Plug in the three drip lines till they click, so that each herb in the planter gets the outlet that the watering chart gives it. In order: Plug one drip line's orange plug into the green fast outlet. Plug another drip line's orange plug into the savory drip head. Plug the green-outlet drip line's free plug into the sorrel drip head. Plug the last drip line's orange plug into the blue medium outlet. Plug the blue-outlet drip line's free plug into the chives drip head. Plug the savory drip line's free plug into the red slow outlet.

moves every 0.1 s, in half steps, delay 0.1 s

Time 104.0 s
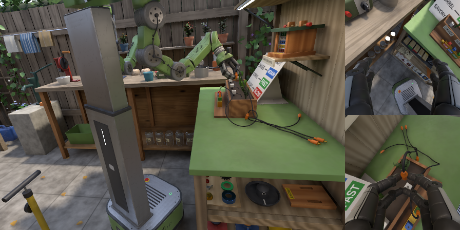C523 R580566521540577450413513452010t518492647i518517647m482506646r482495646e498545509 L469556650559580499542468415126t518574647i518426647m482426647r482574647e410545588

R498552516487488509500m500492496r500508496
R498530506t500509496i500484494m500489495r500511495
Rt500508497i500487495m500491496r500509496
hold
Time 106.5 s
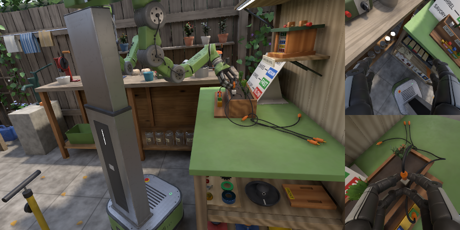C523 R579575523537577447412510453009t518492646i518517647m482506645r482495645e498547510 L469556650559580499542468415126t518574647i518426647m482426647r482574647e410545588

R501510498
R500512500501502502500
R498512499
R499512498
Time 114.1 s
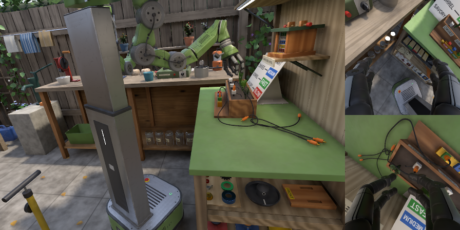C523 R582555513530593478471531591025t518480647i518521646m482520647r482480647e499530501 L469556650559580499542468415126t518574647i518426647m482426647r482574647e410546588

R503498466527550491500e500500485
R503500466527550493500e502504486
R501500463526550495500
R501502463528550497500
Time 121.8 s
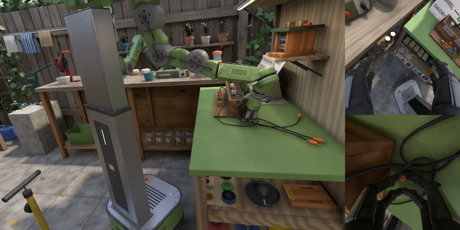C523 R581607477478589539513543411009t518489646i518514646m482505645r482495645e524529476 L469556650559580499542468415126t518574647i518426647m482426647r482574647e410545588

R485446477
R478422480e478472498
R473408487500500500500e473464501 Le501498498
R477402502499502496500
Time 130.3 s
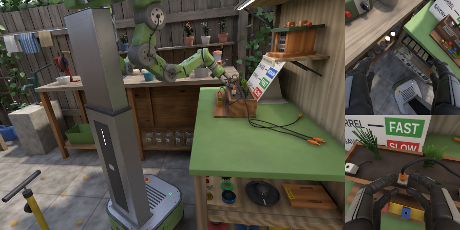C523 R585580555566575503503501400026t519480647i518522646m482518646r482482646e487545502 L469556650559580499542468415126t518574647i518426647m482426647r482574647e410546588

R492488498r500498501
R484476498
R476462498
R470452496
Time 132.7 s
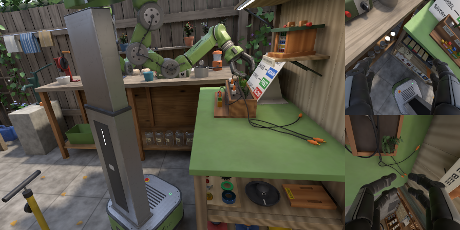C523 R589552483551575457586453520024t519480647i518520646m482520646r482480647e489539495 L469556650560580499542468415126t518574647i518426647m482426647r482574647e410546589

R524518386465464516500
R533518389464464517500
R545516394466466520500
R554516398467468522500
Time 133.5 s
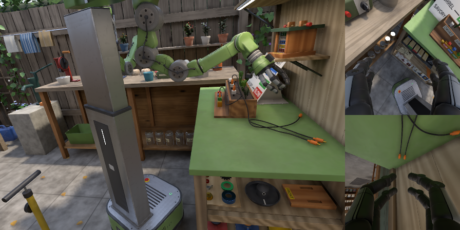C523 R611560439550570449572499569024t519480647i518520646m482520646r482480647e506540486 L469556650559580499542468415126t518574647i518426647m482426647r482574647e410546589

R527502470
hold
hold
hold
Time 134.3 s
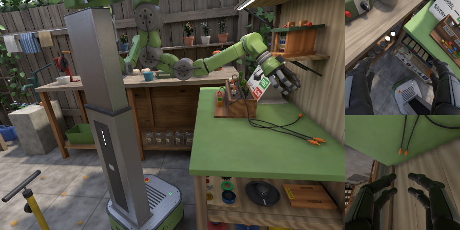C523 R613560436550570448572500570024t519480647i518520646m482520646r482480647e510539484 L469556650559580499542468415126t518574647i518426647m482426647r482574647e410546589

hold
hold
Re502506499
R498506499 L496508499
R498522499e502526499 L498522499e500522500
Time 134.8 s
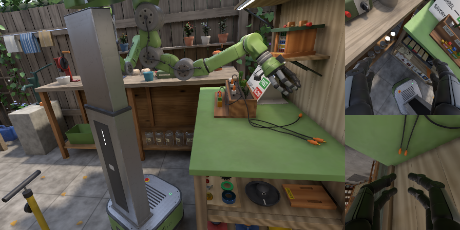C523 R613560437550570449572500570024t519480647i518520646m482520646r482480647e510540484 L469556650559580499542468415126t518574647i518426647m482426647r482574647e410547588

R498536499e502542499 L498536499e500538500
R498548499e500550500 L498550499e500550500
R498554499e498550499 L498556499e501552498
R496554499e498550499 L498554499e499550498
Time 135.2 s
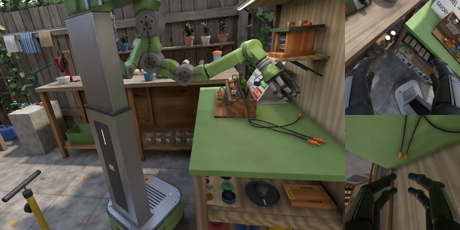C523 R614571437550570449572500570024t519480647i518520646m482520646r482480647e510550484 L469567650559580499542468415126t518574647i518426647m482426647r482574647e410556588

R496546499e500548500 L496546499e500546500
R496542499e500544500 L496542499e499544502
R498540499e502542501 L498542499e501544502
R498538499e502542499 L498538499e501542502
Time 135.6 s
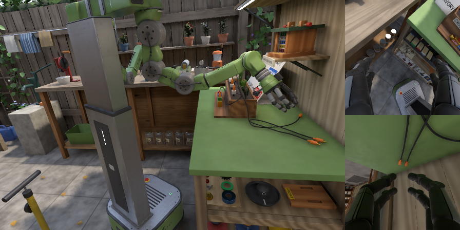C523 R613580437550570449572500570024t519480647i518520646m482520646r482480647e510560484 L469576650559580499542468415126t518574647i518426647m482426647r482574647e410566588

R498526499500498500500e504538499 L498528499e503536505
R498512499e502522499
R498500499500500500500
L496500499
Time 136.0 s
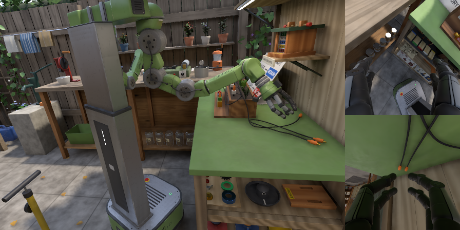C523 R614585437550570449571500570024t519480647i518520646m482520646r482480647e510565484 L469581650559580499542468415126t518574647i518426647m482426647r482574647e411571589

hold
hold
R514508479500496500500t500499500i500502500m500502500r500499500
R533514455499492498500
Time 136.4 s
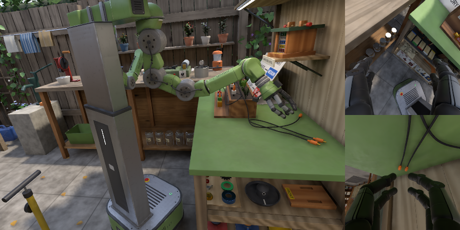C523 R615586435551570449571500571024t519480647i518520646m482520646r482480647e511564483 L469581650559580499542468415126t518574647i518426647m482426647r482574647e410571589

R548514436497484495500t500499500
R555514426496476493500r500499500
R552516429496476493500
R542520441496480493500
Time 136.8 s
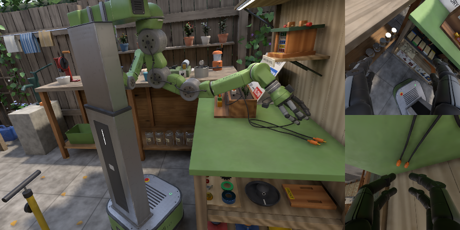C523 R625589423558567454562500579027t519479647i518522646m482521646r482479647e518562476 L469581650559580499542468415126t518574647i518426647m482426647r482574647e410571589

R527526462495486495500
R511530480497490495500
R502520492
hold
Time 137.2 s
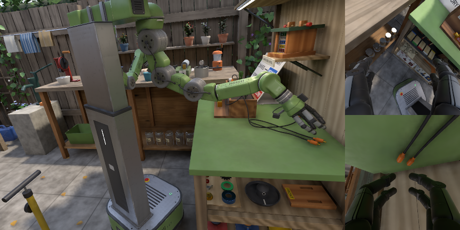C523 R631595415564565459554500584027t519479647i518522646m482521646r482478647e520562472 L469581650559580499542468415126t518574647i518426647m482426647r482574647e410571589

R498498499500500500500
hold
R496498499500502500500
R496504501500508500500
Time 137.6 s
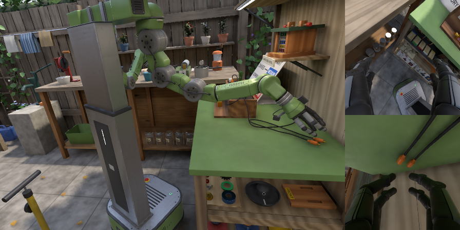C523 R631595415564565459554500584027t519479647i518522646m482521646r482478647e520562472 L469581650559580499542468415126t518574647i518426647m482426647r482574647e410571589

R498512501500514500500
R498520501500524500500
R498524499500532500500
R498528499498530499500
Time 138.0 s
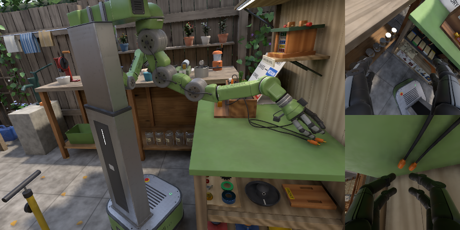C523 R631600415556565449567500574027t519479647i518522646m482521646r482478647e523562474 L469581650559580499542468415126t518574647i518426647m482426647r482574647e410571589

R496526499498522499500
R496526501
R496524499500504500500
R498518499
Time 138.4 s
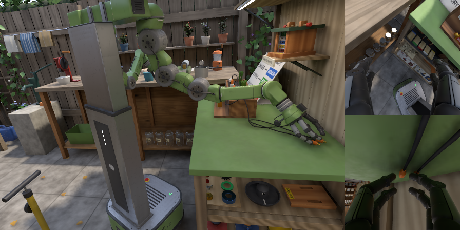C523 R630606415551564443575500567027t519479647i518522646m482521646r482478647e525562475 L469581650559580499542468415126t518574647i518426647m482426647r482574647e410571589

R498510501
R496510501
Ri500500501
hold
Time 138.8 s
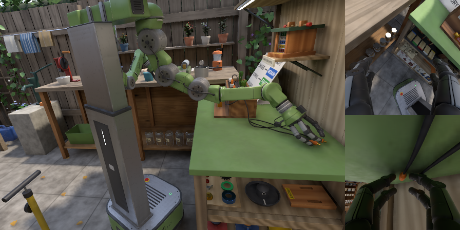C523 R630606415551564442575500566027t518479647i518521646m482521646r482478647e525562475 L469581650559580499542468415126t518574647i518426647m482426647r482574647e410571589

hold
Rt500506500i500496501m500496501r500505500
Ri500495500m500496500
Rt500506500i500495500m500495500r500506500
Rt500506500i500494500m500494500r500506500
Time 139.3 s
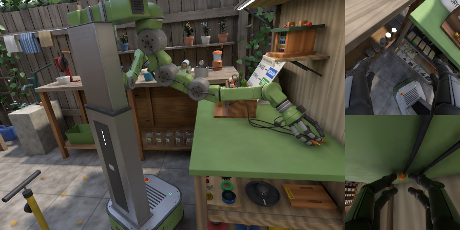C523 R631606415551564443575500566020t518484647i518520647m482518647r482482647e525562475 L469581650559580499542468415126t518574647i518426647m482426647r482574647e410571589

Rt500506500r500506500
Rt500506500i500494500m500495500r500506500
Rt500506500i500493500m500494500r500506500
Rt500501500i500497499m500494500r500506500
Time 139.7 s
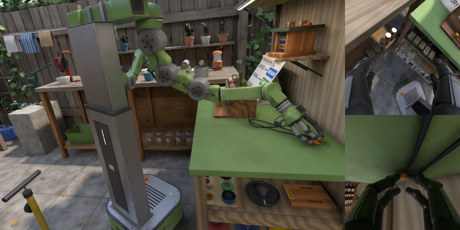C523 R631606415552564443575499567013t518490647i518518648m482513647r482489647e525562475 L469581650559580499542468415126t518574647i518426647m482426647r482574647e410571589

Rt500500499m500494500r500506500
Rt500503498i500495498r500502499
Rt500510497i500486496m500492496r500508496
Rt500515494i500478492m500484491r500516491
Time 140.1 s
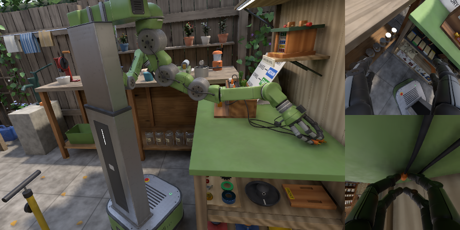C523 R631606415552564443575499566012t518491647i518519647m482507647r482494647e525562475 L469581650559580499542468415126t518574647i518426647m482426647r482574647e410571589

Rt500517491i500471487m500479487r500522487
Rt500516492i500472488
hold
Rm500481489
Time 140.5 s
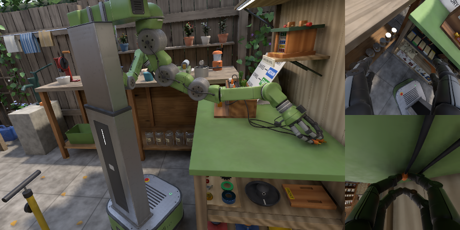C523 R631606415551564443575499566009t518494646i518518647m482505645r482495645e525562475 L469581650559580499542468415126t518574647i518426647m482426647r482574647e410571589

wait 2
R488486507496492507500
R481460518490484516500
R475436533482476522500
R463430546478468527500
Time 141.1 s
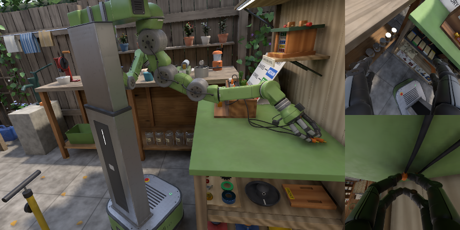C523 R628601418551565443569508572008t518493647i518517647m482505645r482495645e522563477 L470581649559580499542468415126t518574647i518426647m482426647r482574647e410571589

R456430557475462531500
R453430562472460534500
R451432568472458534500
R448434573472458534500
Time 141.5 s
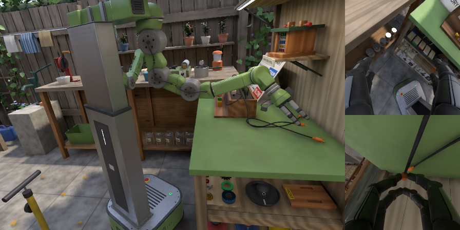C523 R619587430552566445542536583008t518493647i518517647m482505645r482495645e513564483 L469581650559580499542468415126t518574647i518426647m482426647r482574647e410571589

R445434576473460532500
R444434580475460533500
R442436586473458532500
R442440588473456532500
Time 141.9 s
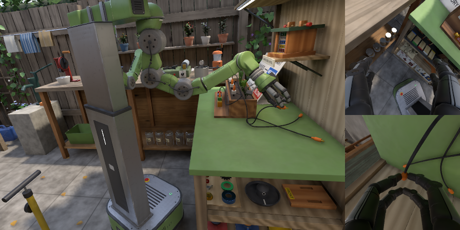C523 R608573447552567448505558581008t518493647i518517647m482505645r482495645e504563489 L469581650559580499542468415126t518574647i518426647m482426647r482574647e410571589

R441442590473458532500
R441444592473458532500
R442448594473458532500
R441450596473456530500
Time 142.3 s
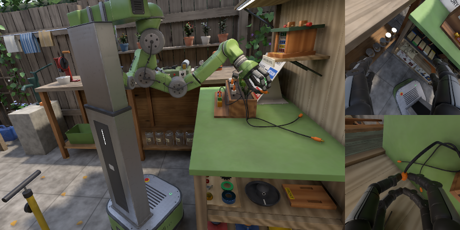C523 R595561467553569450468571563008t518493647i518517647m482505645r482495645e498561494 L469581650559580499542468415126t518574647i518426647m482426647r482574647e410571589

R443454597471456530500e483488525
R445462599471456530500e491490525
R447468600471456530500e491486525
R449474600471456530500e488480524 Le500500500
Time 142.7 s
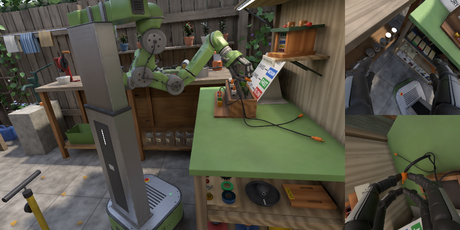C523 R584553488554569453437571532008t518493647i518517647m482505645r482495645e494559499 L469581650559580499542468415126t518574647i518426647m482426647r482574647e410571589

R452484603472456528500e489480526 Le499504502
R455494606472456528500e498492531
R462506606472456528500e503496534
R470518606472456528500
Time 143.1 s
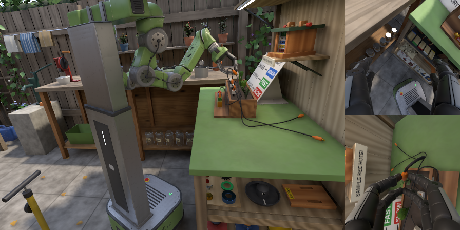C523 R573551514555570455419557490008t518493647i518517647m482505645r482495645e492557506 L469581650559580499542468415126t518574647i518426647m482426647r482574647e411572589

R474530605472456528500
R477540604471454530500
R483548597471454530500
R487556590472456528500e502494532 Le499502502
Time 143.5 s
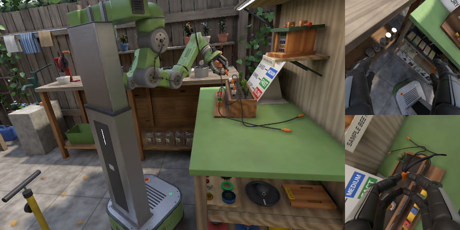C523 R568559536555572457419534452008t518493647i518517647m482505645r482495645e492555513 L469581650559580499542468415126t518574647i518426647m482426647r482574647e411572589

R489562582474456528500e504494526
R489568572474456528500e502498523 Le499502502
R490574560474456526500e503510519
R492574547477460523500
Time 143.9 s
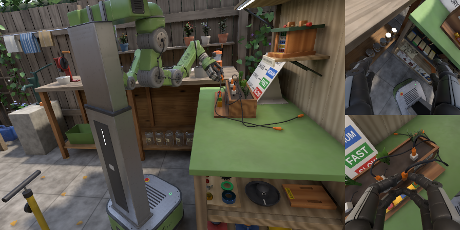C523 R567574552553574459434506425008t518493647i518517647m482505645r482495645e493555518 L469581650559580499542468415126t518574647i518426647m482426647r482574647e411572589

R492566531485472517500
R494552515491482510500
R497530505497490505500
Rt501511494i499480492m500487493r500514493
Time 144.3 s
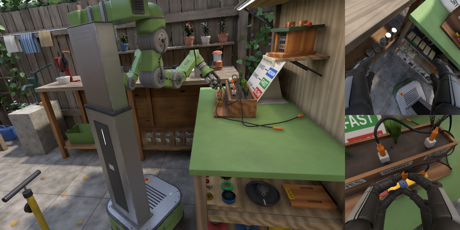C523 R565585556552575460445493417008t518493647i518517647m482505645r482495645e492559519 L469581650559580499542468415126t518574647i518426647m482426647r482574647e411572589

Rt501507496i499486495m500493496r500508496
R499500498i499485495
hold
hold
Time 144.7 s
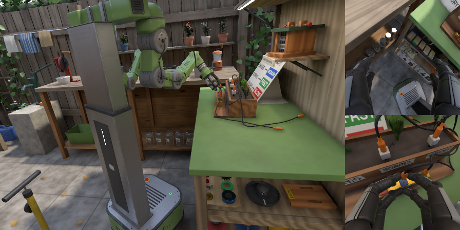C523 R565585557552575460446493416009t519491647i518517647m482507645r482495645e492559519 L469581650559580499542468415126t518574647i518426647m482426647r482574647e411572589

hold
R499498496
hold
hold
hold
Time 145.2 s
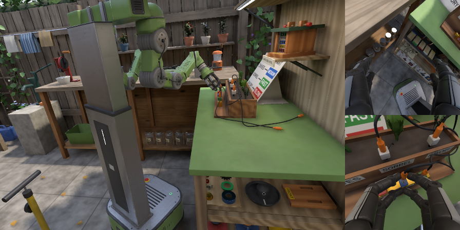C523 R565585556552575460446493416009t519491647i518517647m482507645r482495645e492559519 L469581650559580499542468415126t518574647i518426647m482426647r482574647e411572589

R497504497499500502500t499513494i500481492m500486493r500514493
R495510497499498502500t499517492i500476489m500481490r500518490
R495516497497496503500r500519490
R493520496497494503500
R494518498i500475489
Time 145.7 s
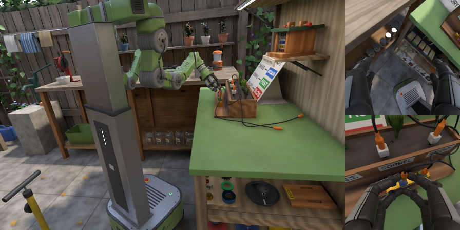C523 R565588556552576460448491415008t518492647i518517647m482506645r482496645e491560518 L469581650559580499542468415126t518574647i518426647m482426647r482574647e411572589

R496516499499498502500
R499514498
R501512498500500500500
R499514498t500517492i500473488m500479489r500521489
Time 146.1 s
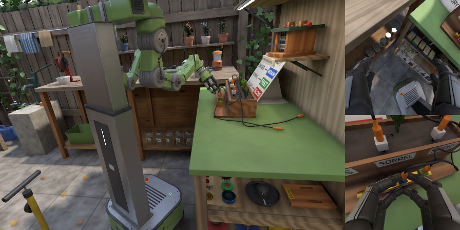C523 R564591556552576461449490414008t518492646i518517647m482506645r482496645e491561517 L469581650560580499542468415126t518574647i518426647m482426647r482574647e411572589

R501516498t500520489i500469484m500475485r500525485
R501516496t500523487i500465481m500471482r500528481
Rt500526485i500461478m500468479r500532478
Rt500528483i500458474m500465475r500535474
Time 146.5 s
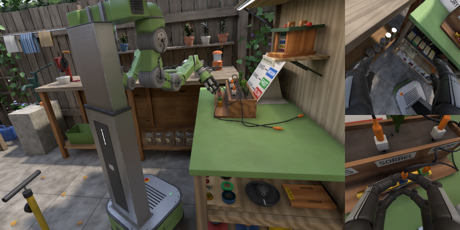C523 R564591556552575460449491415008t519493646i518517647m482506645r482496645e491561518 L469581650560580499542468415126t518574647i518426647m482426647r482574647e411572589

Rt499530480i500455470m500462471r500538470e501506498 Le499492496
hold
hold
R501510496
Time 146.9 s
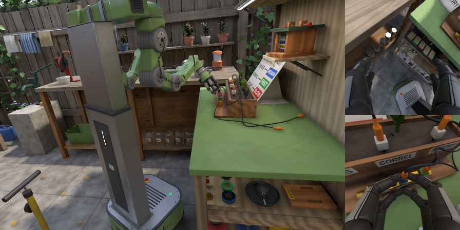C523 R564591556552575460449490415007t519494646i518517646m482506645r482496645e491562518 L469581650560580499542468415126t518574647i518426647m482426647r482574647e410571589

R501506496
R501498496
R501492496
R499488496
